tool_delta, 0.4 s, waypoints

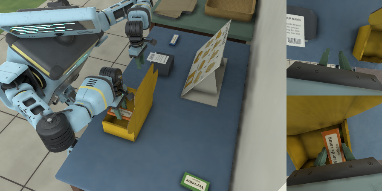R -100 860 706, 15 99 -6, -37 0 -93, 47. L -17 834 1006, 13 99 -6, -43 0 -90, 30. Base. Camera 1755, 0 73 68, 100 1 0

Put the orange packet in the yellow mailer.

R502499548500500499488 L503435508500499490541 B500500500
